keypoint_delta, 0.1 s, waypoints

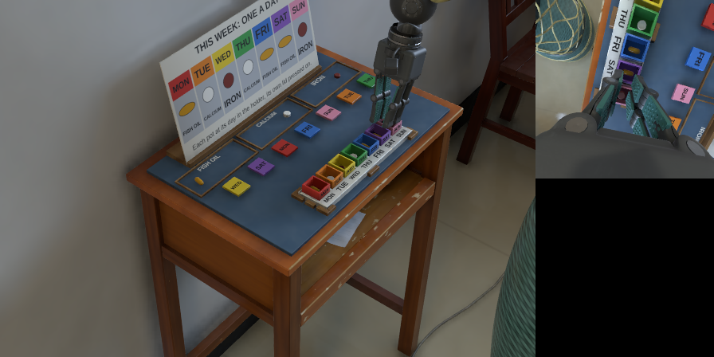R 220 1068 1391, -16 97 -20, -77 1 64, 17. Camera 1929, -1 66 75, 100 1 0

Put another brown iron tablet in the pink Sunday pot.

R500500500504500497495500503
